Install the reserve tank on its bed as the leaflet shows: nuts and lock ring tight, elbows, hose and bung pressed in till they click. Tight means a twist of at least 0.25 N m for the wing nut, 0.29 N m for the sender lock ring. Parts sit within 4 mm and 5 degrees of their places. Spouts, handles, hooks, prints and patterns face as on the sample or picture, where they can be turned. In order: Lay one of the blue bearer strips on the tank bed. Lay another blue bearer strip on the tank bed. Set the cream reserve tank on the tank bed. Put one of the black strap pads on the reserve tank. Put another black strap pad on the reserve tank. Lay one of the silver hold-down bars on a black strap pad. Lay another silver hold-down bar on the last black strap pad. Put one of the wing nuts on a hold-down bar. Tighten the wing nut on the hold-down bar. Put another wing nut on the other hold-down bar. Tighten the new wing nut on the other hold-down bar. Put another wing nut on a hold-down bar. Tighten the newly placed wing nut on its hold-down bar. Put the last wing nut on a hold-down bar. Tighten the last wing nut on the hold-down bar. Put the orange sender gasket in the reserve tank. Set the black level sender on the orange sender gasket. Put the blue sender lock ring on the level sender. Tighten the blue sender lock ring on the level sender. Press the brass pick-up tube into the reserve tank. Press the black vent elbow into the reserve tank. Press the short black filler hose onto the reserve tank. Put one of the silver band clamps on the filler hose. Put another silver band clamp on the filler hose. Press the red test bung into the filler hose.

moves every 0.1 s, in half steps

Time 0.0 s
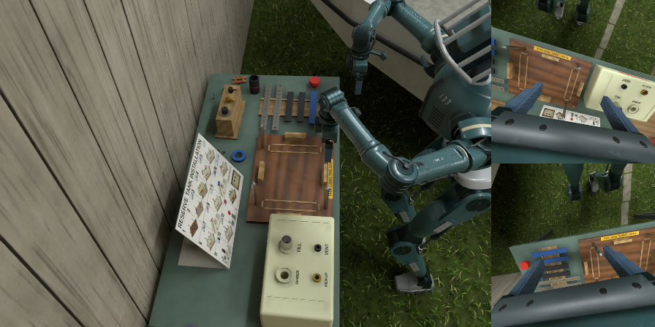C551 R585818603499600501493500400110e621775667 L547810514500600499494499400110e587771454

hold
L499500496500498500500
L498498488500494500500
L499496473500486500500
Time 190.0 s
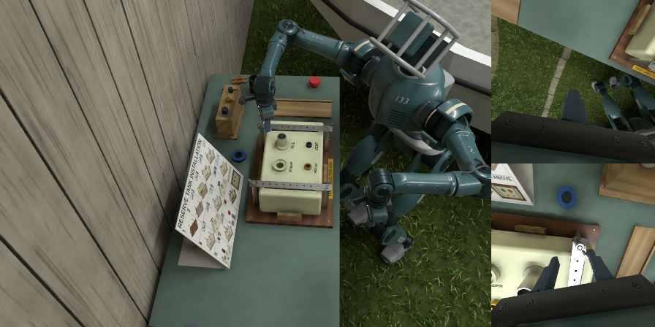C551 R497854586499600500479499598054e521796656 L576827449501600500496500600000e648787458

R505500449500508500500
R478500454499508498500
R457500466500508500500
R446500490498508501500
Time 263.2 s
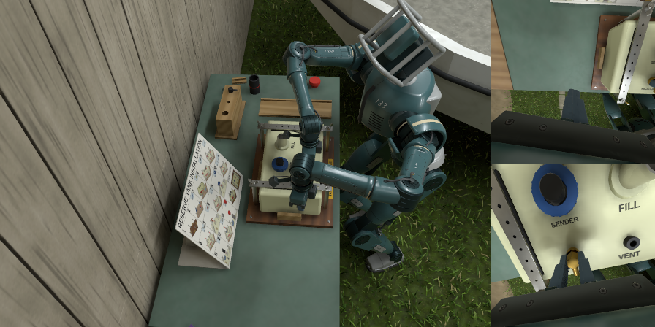C551 R534856534498600500513500599019e527786607 L523827466500600500531500595000e593787449

R501538502
R501540502
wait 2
R501534502500498497500
R501526502
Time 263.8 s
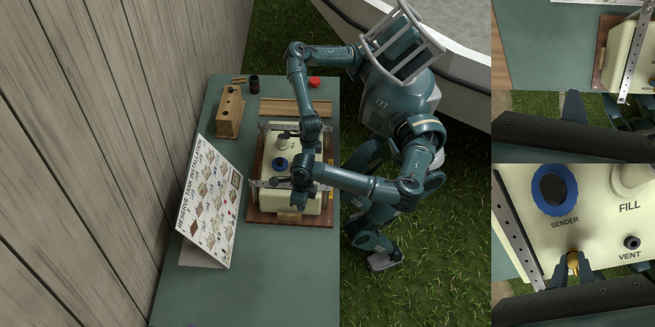C551 R534856534498600500513500599019e527787607 L523827466500600500531500595000e594787449

R501516502
R501508502
R501500502
R500494500
hold
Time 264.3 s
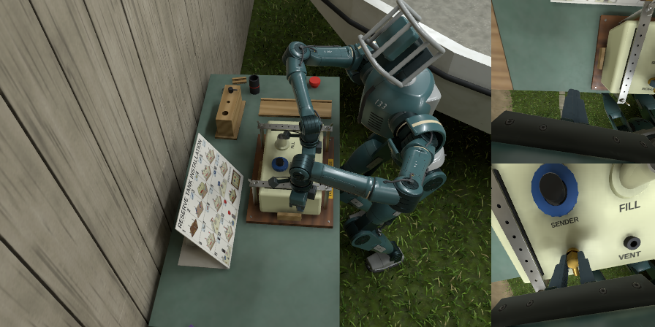C551 R534856534499600500512500599019e527786608 L522827465501600500531500595000e593787449

R500492500
hold
hold
R500500500500500500500
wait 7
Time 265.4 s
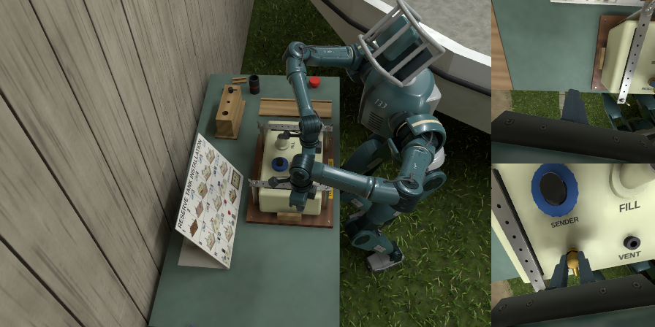C551 R533856534499600500513500599019e527786607 L522827465501600500531500595000e593787449

R500500500500500500515
hold
hold
hold
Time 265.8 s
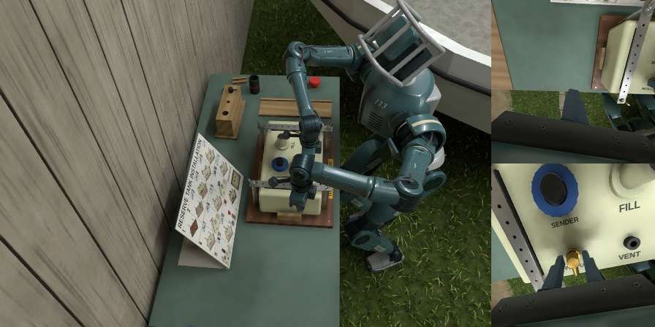C551 R533856534499600500513500599034e527786607 L522827465501600500531500595000e593787449

R500498500
R501484502
R500468503
R496454508
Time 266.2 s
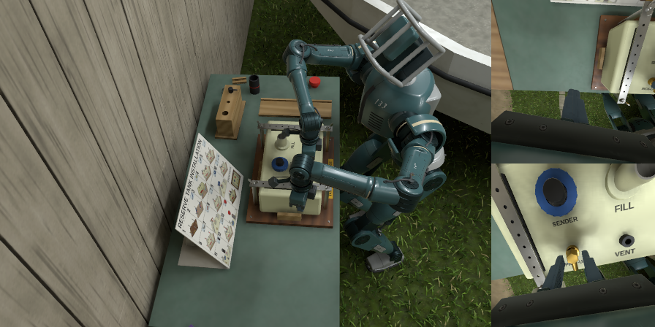C551 R533852535499600500512500599034e528785608 L522827465501600500531500595000e593787449

R490446516502500499510
R480450532
R468462549500500500500
R457478568
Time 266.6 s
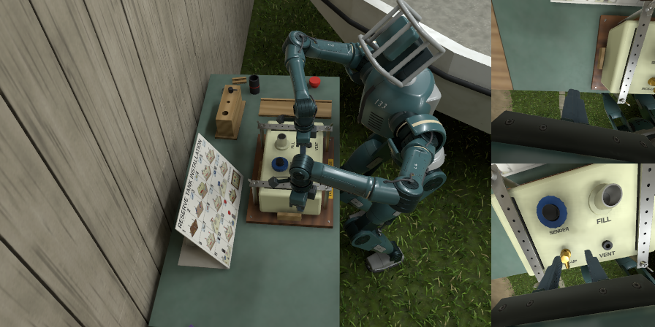C551 R528842543499600500512500599044e528781616 L522827465501600500531500595000e593787449

R449492580
R444500586
R444502589500502500500
R444500589
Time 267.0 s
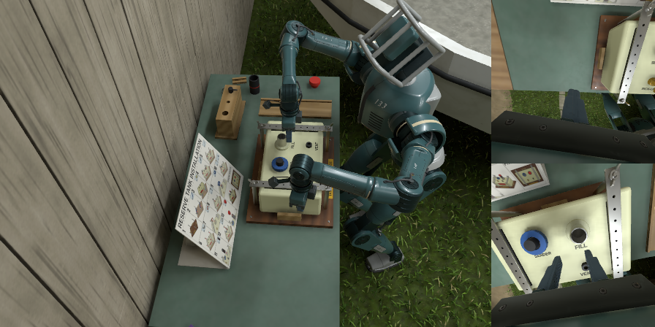C551 R516842562499600500513500599044e526782634 L522827465501600500531500595000e593787449

R445500588
R445502588
R444504586
R444506586502502499500e515510560
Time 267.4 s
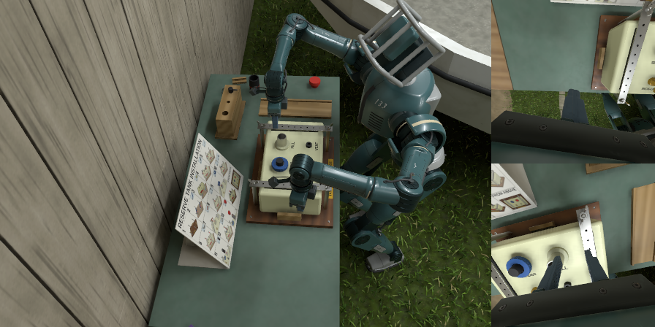C551 R504842581500600500513500599044e528785650 L522827465501600500531500595000e594787449

R445510585
R445512585
R445516588
R444518586501502502500
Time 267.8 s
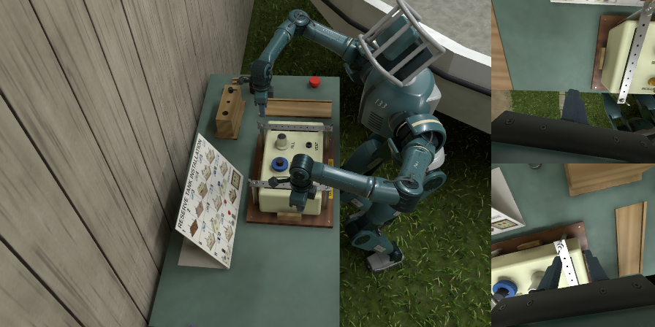C551 R493845599500600500514500599044e532789662 L522827465501600500531500595000e594787449

R445518585
R445518585
R445518588
R445518585500502500500
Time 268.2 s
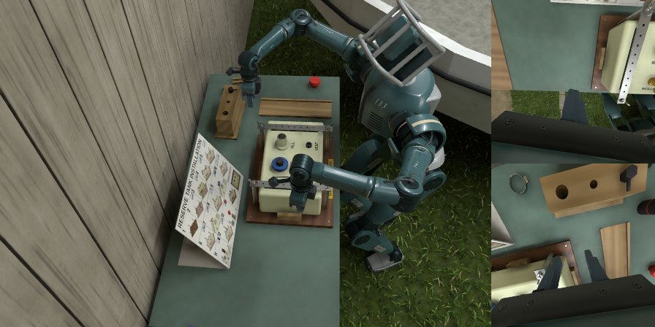C551 R481849618500600500515500599044e535794669 L522827465501600500531500595000e594787449

R445516585500504500500e506512513
R445518585e505508509
R444516586
R444518586
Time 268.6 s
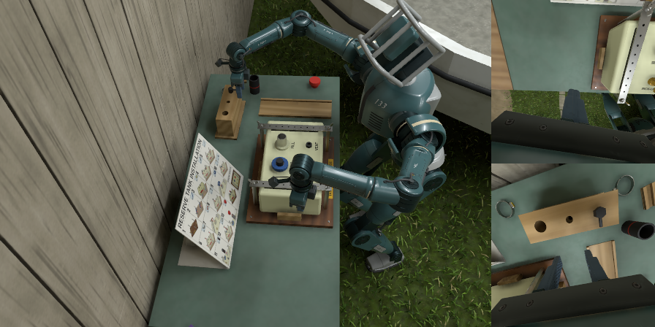C551 R469852636500600500517500599044e535796671 L522827465501600500531500595000e594787449

R447518584
R452516575
R461512563
R471508544
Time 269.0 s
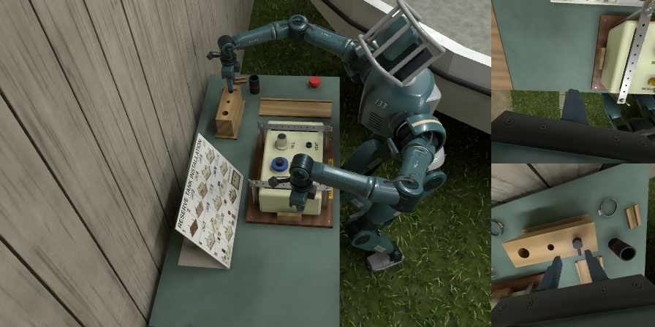C551 R460855652501600500517500599044e533800669 L522827465501600500531500595000e594787449

R482506525
R492502512
R497500503501500502500
hold
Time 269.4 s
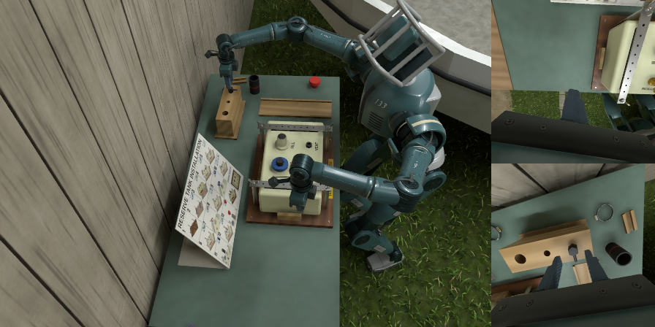C551 R458856654500600500517500599044e532801667 L522827465501600500531500595000e594787449

hold
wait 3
R500506500
R500512500
R500520500
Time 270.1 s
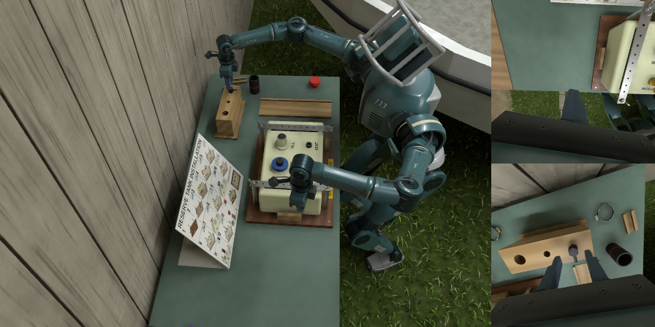C551 R458857654500600500517500599044e532801667 L522827465501600500531500595000e593787449

R498526501
R498530501
R500532500
R500528500
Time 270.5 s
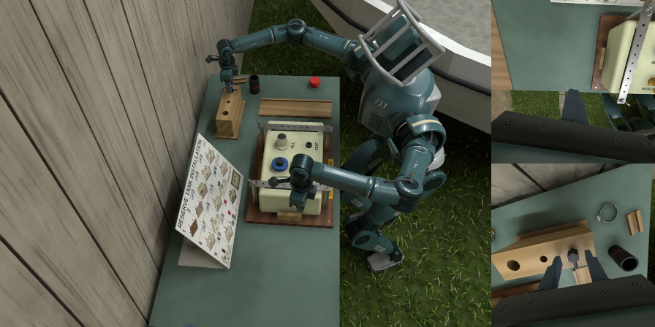C551 R458863654500600500517500599044e532804667 L522827465501600500531500595000e593787449

R500522500
R500514500
R500508500
hold
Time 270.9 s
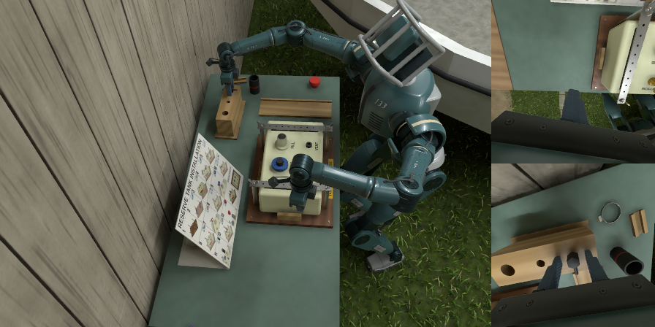C551 R458867654500600500517500599044e531805667 L522827465501600500531500595000e593787449

hold
R500500500500500500460
R500500500500500500460
R500500500500500500463
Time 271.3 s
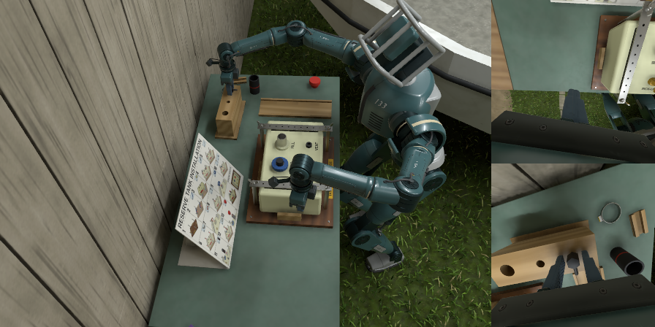C551 R458867654500600500517500599028e531805667 L522827465501600500531500595000e593787449

hold
hold
hold
hold
hold
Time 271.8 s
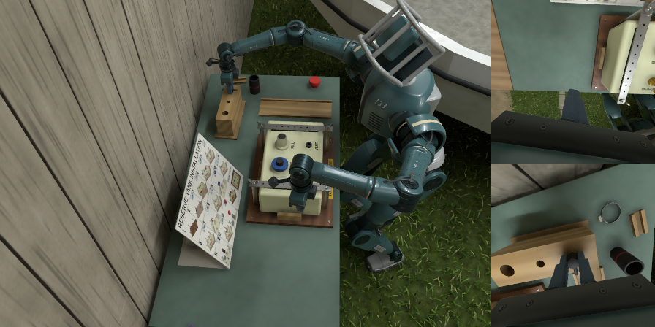C551 R458867654500600500517500599018e531805667 L522827465501600500531500595000e593787449

R500488500
R502474499
R506456495
R511444488
